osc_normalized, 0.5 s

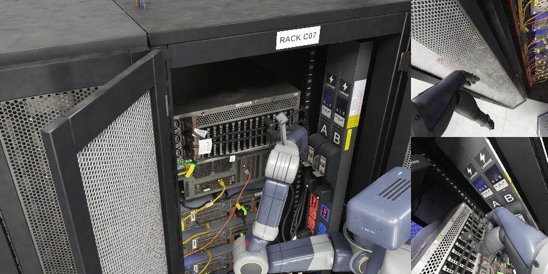R 362 -345 1704, 68 -70 -22, -72 -70 0, 22, tips 15 21 124, 15 72 126, 6 43 74, -10 40 66, -22 39 60. L 328 212 1427, 0 0 -100, -100 0 0, 96, tips 15 12 123, 21 -106 124, 4 -106 125, -13 -107 122, -28 -104 102. Camera 150 646 2252, 35 -79 -50, -92 -39 -3

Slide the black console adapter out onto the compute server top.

[0.153, -0.192, -0.049, 0.109, 0.087, 0.017, 0.55, 0.000, 0.000, 0.000, 0.000, 0.000, 0.000, 0.000, 0.000, 0.000, 0.000, 0.000, 0.000, 0.000, 0.000, 0.000, 0.000, 0.001, 0.000, 0.000, 0.000, 0.000, -1.00, 0.000, 0.000, 0.000, 0.000, 0.000, 0.000, 0.000, 0.000, 0.000, 0.000, 0.000, 0.000, 0.000, 0.000, 0.000]
